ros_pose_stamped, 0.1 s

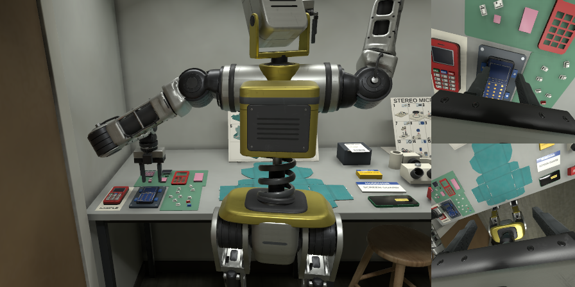R 338 -47 554, 0 0 -100, 0 -100 0, 110. L 288 471 55, 0 0 -100, 13 -99 0, 51. Base. Camera -869 4 589, 94 17 -31, 17 -98 -3
right_pose: {position: {x: 0.3378, y: -0.0472, z: 0.5544}, orientation: {x: -1.000, y: 0.000, z: -0.001, w: 0.001}}
right_gripper: {position: 0.1100}
left_pose: {position: {x: 0.2880, y: 0.4709, z: 0.0555}, orientation: {x: -0.998, y: -0.066, z: 0.001, w: 0.001}}
left_gripper: {position: 0.0514}
base: {forward: 0.0000, left: 0.0000, turn_left: 0.000}

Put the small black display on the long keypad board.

right_pose: {position: {x: 0.3380, y: -0.0475, z: 0.5543}, orientation: {x: -1.000, y: 0.000, z: 0.000, w: 0.001}}
left_pose: {position: {x: 0.3385, y: 0.4714, z: 0.0600}, orientation: {x: -0.998, y: -0.066, z: 0.000, w: 0.000}}
